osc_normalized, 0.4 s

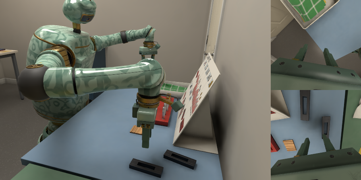R 493 -492 80, 0 1 -100, -17 -99 -1, 45. L 514 235 145, 0 -1 -100, -90 -44 0, 55. Base. Camera 467 -986 430, -2 93 -36, 100 3 2

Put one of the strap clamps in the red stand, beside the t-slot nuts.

[0.001, -0.214, -0.155, 0.000, 0.006, -0.224, 0.19, 0.000, 0.000, 0.000, 0.000, 0.000, 0.000, -0.01, 0.000, 0.000, 0.000]
